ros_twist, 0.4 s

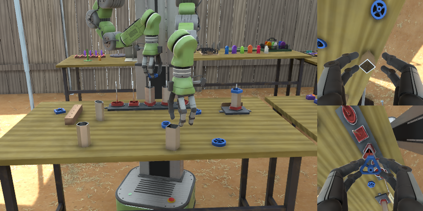R 226 53 170, 0 0 -100, -98 18 0, 33, tips 17 -20 146, 18 29 148, -18 31 147, -18 -29 147. L 641 280 111, 0 0 -100, 82 58 0, 54, tips 18 35 147, 18 -35 146, -18 -35 147, -18 36 147. Base. Camera 1610 469 478, -92 -26 -31, -26 96 -2

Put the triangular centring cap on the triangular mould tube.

right_twist: {linear: {x: -0.002, y: 0.003, z: 0.000}, angular: {x: 0.00, y: 0.00, z: 0.00}}
right_gripper: {position: 0.031}
right_thumb: {thumb_x: 0.000, thumb_y: 0.000, thumb_z: 0.000}
right_index: {index_x: 0.000, index_y: 0.000, index_z: 0.000}
right_middle: {middle_x: 0.000, middle_y: 0.000, middle_z: 0.000}
right_ring: {ring_x: 0.000, ring_y: 0.000, ring_z: 0.000}
left_twist: {linear: {x: -0.002, y: 0.003, z: 0.001}, angular: {x: 0.00, y: 0.00, z: 0.00}}
left_gripper: {position: 0.054}
left_thumb: {thumb_x: 0.000, thumb_y: 0.000, thumb_z: 0.000}
left_index: {index_x: 0.000, index_y: 0.000, index_z: 0.000}
left_middle: {middle_x: 0.000, middle_y: 0.000, middle_z: 0.000}
left_ring: {ring_x: 0.000, ring_y: 0.000, ring_z: 0.000}
cmd_vel: {linear: {x: 0.000, y: -0.013}, angular: {z: -0.088}}
